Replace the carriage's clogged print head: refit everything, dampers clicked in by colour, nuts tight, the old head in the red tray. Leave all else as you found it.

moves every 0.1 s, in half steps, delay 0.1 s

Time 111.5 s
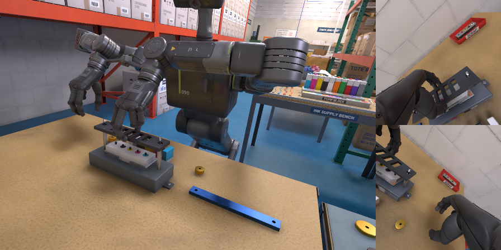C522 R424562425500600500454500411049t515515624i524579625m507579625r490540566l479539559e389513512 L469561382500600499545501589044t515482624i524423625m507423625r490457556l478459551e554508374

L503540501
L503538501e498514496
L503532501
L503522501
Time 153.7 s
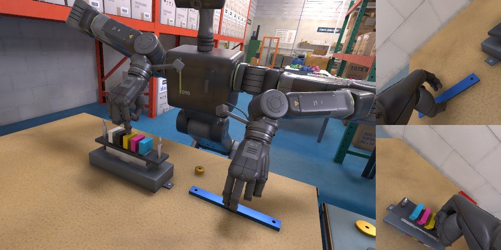C522 R467557383500600500454500411000t521544580i516557627m506543575r490541566l477539560e415492452 L536581351500600500546500589033t515477624i523429625m506429625r490460566l478461560e625527391

R476516515
R486526508i501494499
R493530504i501496499
R495538503i501495499
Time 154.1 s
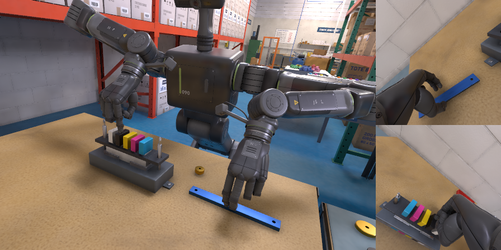C522 R463558384500600499454499411000t521544580i516555626m506543575r490541566l477539560e412493454 L536581352500600500546500589033t515477624i523429625m506429625r490460566l478461560e625527392

R495542507i501494498
Ri501493498
Ri501494498
Ri501495498
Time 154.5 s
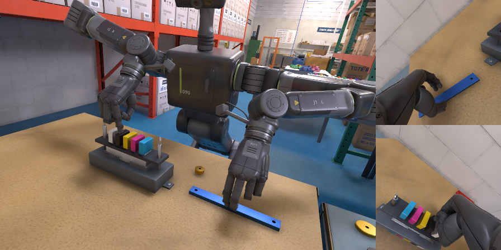C522 R463558383500600496454497411000t521544580i517548624m506543575r490541566l477539560e412493454 L536581352500600500546500589033t515477624i523429625m506429625r490460566l478461560e625527391

Ri500497499
R503536514i500498499
R504522516
R502506517i500499500
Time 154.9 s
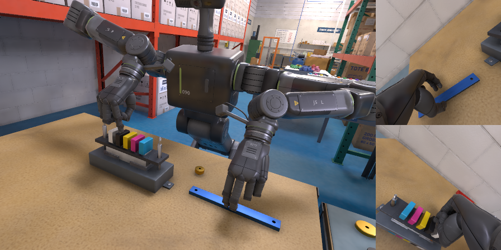C522 R463559383500600497454497411000t521544580i517546624m506543575r490541566l477539560e412493454 L536581351500600500546500589033t515477624i523429625m506429625r490460566l478461560e625527391

R494490522i500499500
R483478523
R475486520
R473506517i500502501e483500523
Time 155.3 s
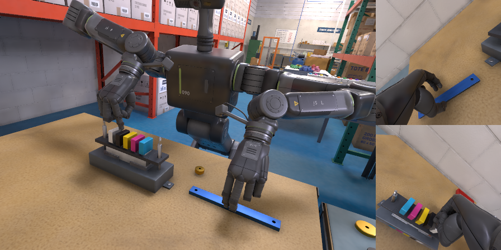C522 R461556387500600500454500411000t521544580i517546624m506543575r490541566l477539560e410493458 L536581351500600500546500589033t515477624i523429625m506429625r490460566l478461560e625527392

R481526510
R488528504
R494530501
R495538503i499503501
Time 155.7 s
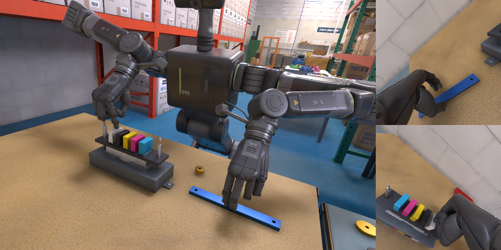C522 R458559388500600499454499411000t521544580i518543623m506543575r490541566l477539560e408494459 L536581352500600500546500589033t515477624i523429625m506429625r490460566l478461560e625527392

Ri498507502
R497536506
Ri498510504
Ri498511504
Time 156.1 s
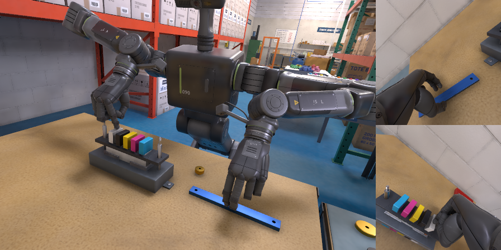C522 R457559387500600498454498411000t520543581i518541622m506543575r490541566l477539560e408494459 L536581352500600500546500589033t515477624i523429625m506429625r490460566l478461560e625527391

Ri498512504
R498524508i498512504 L497506499
R499506510 L498520501
R494480510504496500500i497515505 L498526501
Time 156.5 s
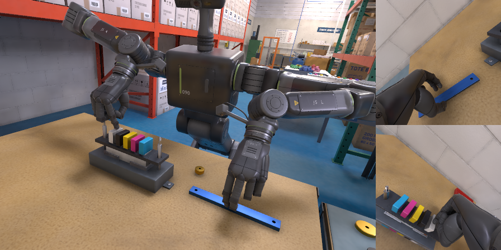C522 R458559388501600499454499411000t521543580i518544623m506543575r490541566l477539560e408494459 L536583352500600500546500589033t515477624i523429625m506429625r490460566l478461560e625527391

R486448517503490501500i497513504 L496522502
R473436535498478501500i499506502e473484564 L497512504t500494500i500505500m500505500
R458454561498460501500i500497499e448506601 L501506506t500489500i500510500m500511500
R444484581500446500500i501493498 L501504506t500496500i500501500m500501500
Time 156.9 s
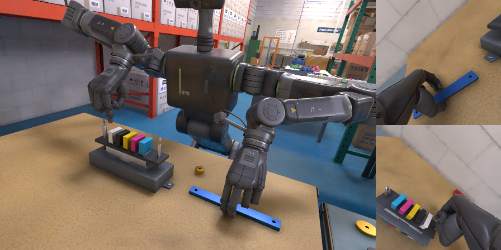C522 R454551392500600500464500407000t521544580i516555626m506543575r490541566l477539560e402493471 L536586351500600500546500589028t515475624i523431625m506432625r490460566l478461560e624528391

R436502587500440500500 Lt501490498i500503499m500502499r500500498l501500498
R436516584500442500500 Lt502484495i499505498m499505497r500500497
R441532580500444500500 Lt503481493i499508497m499508496l501500497
R445546575500446500500 L500500500t502483494i499508498r500500497
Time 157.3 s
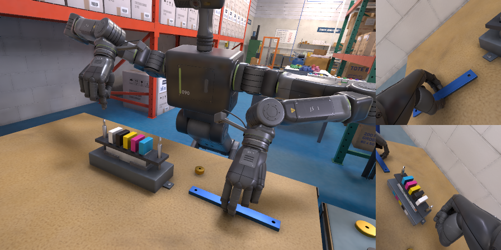C522 R442552408500600499501499400000t521544580i517548625m506543575r490541566l477539560e390507497 L536587352500600500546500589020t515469624i523434625m506434625r490460564l479461558e624528391

R448552571500448500500 L502496499t502482494i499510497m500510497r500500497l501500497
R455548560500456500500 L500484500
R466536546501468502500 L496464502r500500497l500500498
R479522529501480502500 L488440507l500500498e493476495
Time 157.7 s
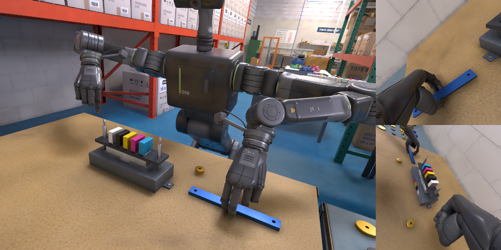C522 R431562421501600499535499406000t521544580i517548625m506543575r490541566l477539560e389519514 L536584352500600500546500589019t515469624i524435625m506435625r490460561l479461555e624528391

R491510514 L474416514e481464485
L460404522t501482494r500499497l500499498
L451402527
L448402526
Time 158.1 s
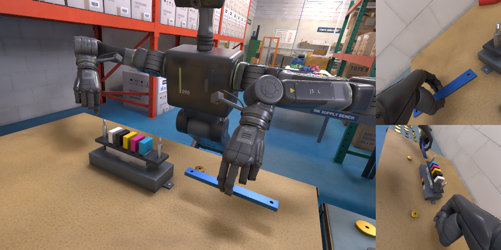C522 R430563423500600500539500408000t521544580i517548625m506543575r490541566l477539560e389520516 L530569355500600500546500589019t515469624i524435625m506435625r490460558l479460552e619521387

L446404527
L439418531r500499499l500499499
L422440537e422450465
L410466544e408452468
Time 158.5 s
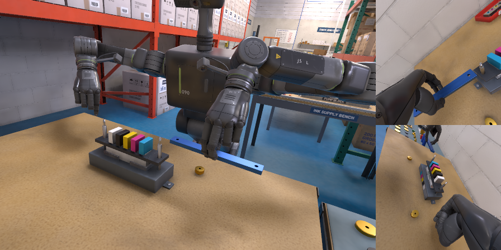C522 R430563423500600500539500408000t521544580i517548625m506543575r490541566l477539560e389520516 L518552360500600500546500589019t515469624i524435625m506435625r490459557l478459551e607512381

L403484548r499498499l500499500
L401494549
L401496549
L401496549
